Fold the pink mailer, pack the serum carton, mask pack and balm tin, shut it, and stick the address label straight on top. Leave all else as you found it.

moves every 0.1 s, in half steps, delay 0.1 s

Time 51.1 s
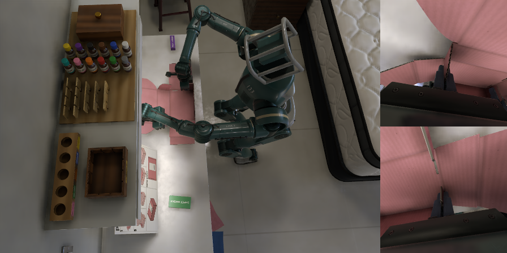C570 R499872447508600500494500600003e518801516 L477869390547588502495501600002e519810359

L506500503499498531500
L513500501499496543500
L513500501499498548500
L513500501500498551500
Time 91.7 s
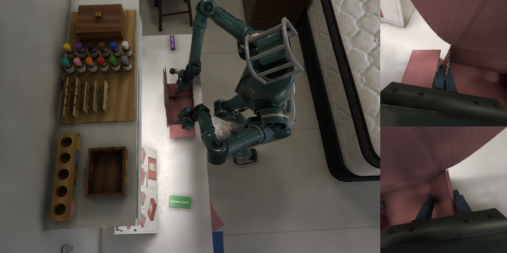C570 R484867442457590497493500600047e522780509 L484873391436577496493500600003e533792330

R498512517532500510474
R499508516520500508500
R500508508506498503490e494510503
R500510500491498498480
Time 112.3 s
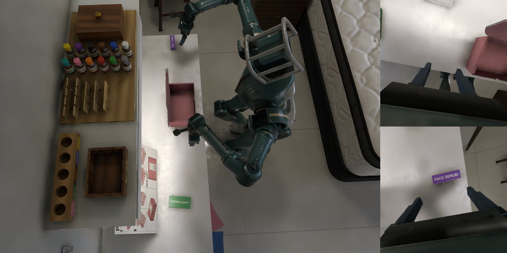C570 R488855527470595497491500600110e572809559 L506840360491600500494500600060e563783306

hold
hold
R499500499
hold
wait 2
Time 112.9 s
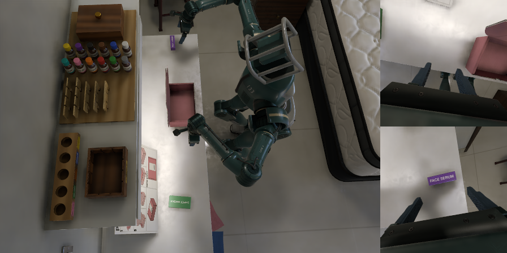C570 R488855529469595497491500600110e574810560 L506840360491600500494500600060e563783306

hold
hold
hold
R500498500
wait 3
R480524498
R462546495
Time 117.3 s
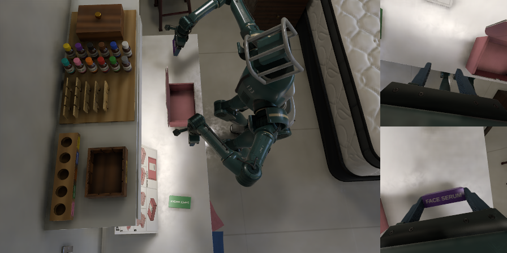C570 R481860508469595498492500600091e558803554 L506840360491600500494500600060e563783306

R510486385
R509486386
R507486388499502499500e431462440
R507486388e433460431
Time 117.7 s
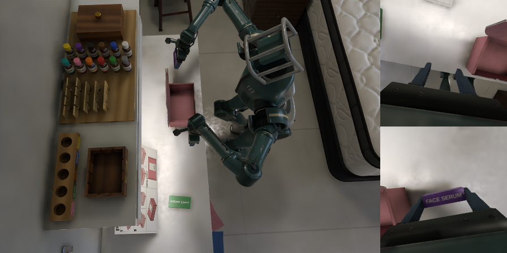C570 R483856481469595498492500600091e544796545 L506840360491600500494500600060e563783306

R507486388e435462422
R507486388
R507484385500500500500
R507486388500502500500
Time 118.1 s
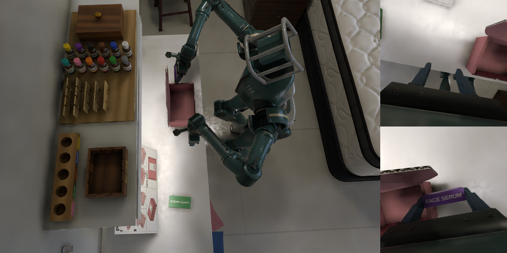C570 R485853457470595498493500600091e531788529 L506840360491600500494500600060e563783306

R507486388
R507486391
R507488401499500501500e474482409
R505492435
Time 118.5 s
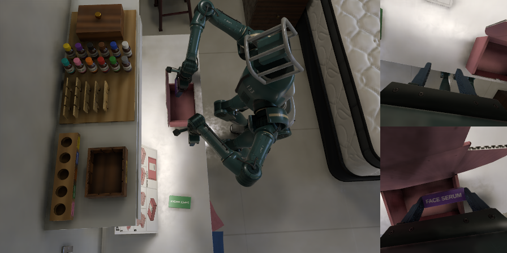C570 R487850437470595499494500600091e520784509 L506840360491600500494500600060e563783306

R501496472
hold
hold
hold
R493530499
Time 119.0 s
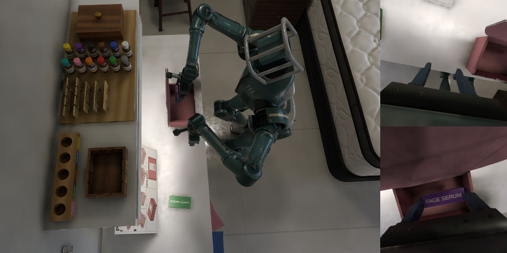C570 R487849428469595498495500600091e519782501 L506840361491600500494500600060e563783306

R487562496
R484578497
R487570496
R491558498
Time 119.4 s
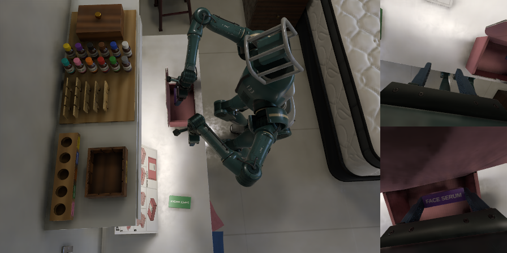C570 R485858427469595498494500600091e516787499 L506840360491600500494500600060e563783306

R494548497
R497538500
R500530500500500500510
R500518500
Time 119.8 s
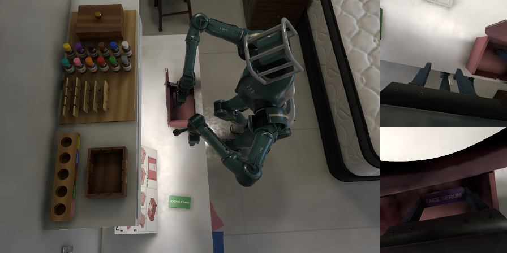C570 R483871427469595498495500600091e514793497 L506840360491600500494500600060e563783306

hold
hold
hold
hold
R513464501 L495510455500502500505e523510483
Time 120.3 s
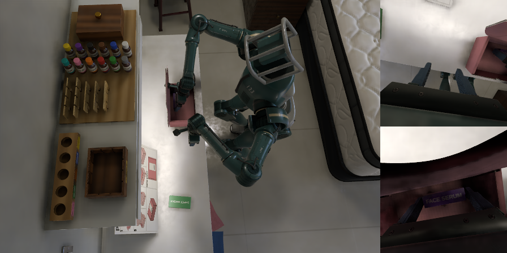C570 R483873427469595498495500600101e514795497 L506840360491600500494500600060e563783306

R523426502 L491520408500504500510
R528408501 L489526384500506500500
R527416506501500499495e522450515 L490528386500506497504
R525428526501500496500 L487526386500506497500
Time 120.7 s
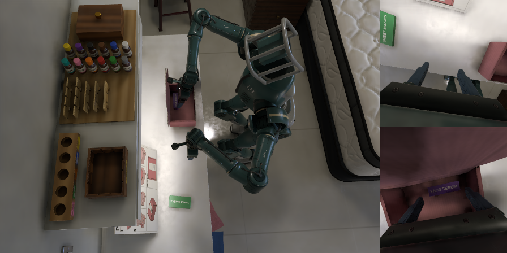C570 R488858427469595498494500600101e516788499 L504845342492600500498500600074e570789300

R525442550501500493488 L489524387500506500505
R521458578501500490500 L489524387
R519472598501500487491 L489524387499504499505
R518478608499500486500 L489524387499506499500
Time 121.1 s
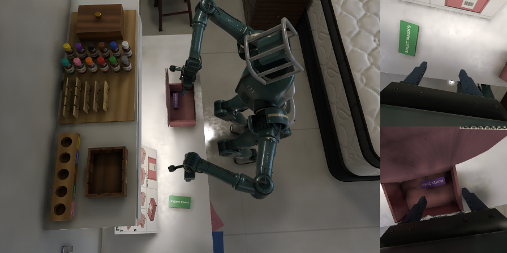C570 R493847440474597499494500600082e522782510 L502850318492600501501499600083e578798295

R518478608501500487491e554510592 L488524389499506501504
R518478608502500486500e558510585 L488524392499506501500
R518478608502500486491 L488522400500506500500
R518478605502502486500 L493514437
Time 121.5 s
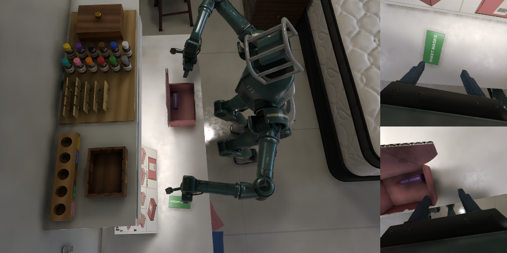C570 R496843460482598499494500600070e533784530 L500854297493600501505499600088e580801294

R516480598502502486500 L494506473
R510488563 L497500494
R504496528501500496500
R500498506
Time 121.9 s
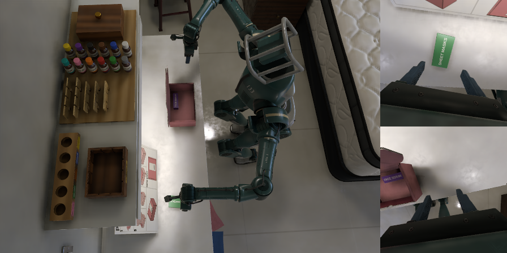C570 R500839479491600499495501600061e544789543 L500856289493600501507499600088e578802294

hold
hold
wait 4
L500498500
hold
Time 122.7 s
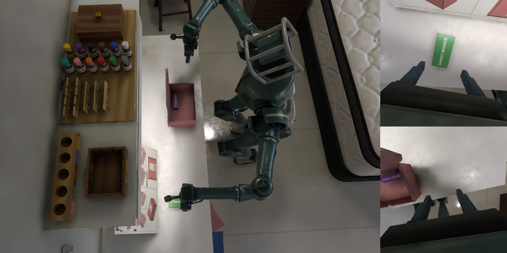C570 R500839479491600500495500600061e544789543 L500856289493600501507500600088e578802294

hold
hold
L486528498
L474554496500500500497
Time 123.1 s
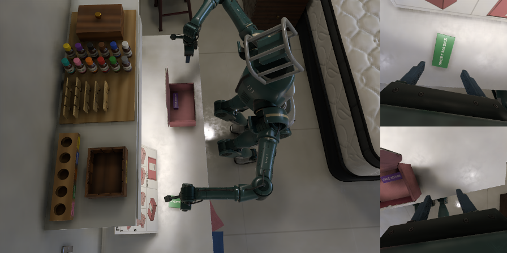C570 R500839479491600500495500600061e544789543 L499856288493600501507500600088e578802294

L473564494
L477556495499500501497
L484548497499500501496
L490542499
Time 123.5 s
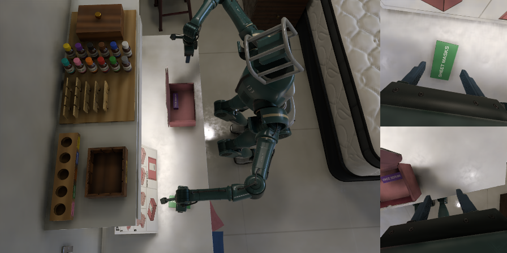C570 R500839479491600500495500600061e544789543 L494869287493600501507500600081e572803296

L494538500500500500497
L497534500
L497522500
hold
